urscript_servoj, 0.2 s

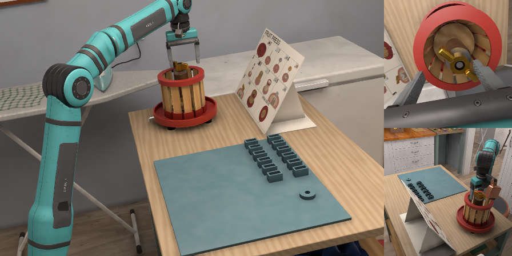R joints -46 18 64 0 98 -48, 591 554 223, 0 0 -100, -100 -7 0, 90. Base. Camera 486 -1265 820, 5 90 -43, 99 -11 -11
servoj([-0.8087, 0.3137, 1.1208, -0.0030, 1.7061, -0.8339])
rq_move(47)
set_base([0.000, 0.000, 0.0000])

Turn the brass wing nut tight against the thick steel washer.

servoj([-0.8213, 0.3524, 1.0656, -0.0030, 1.7235, -0.9603])
set_base([0.000, 0.000, 0.0001])
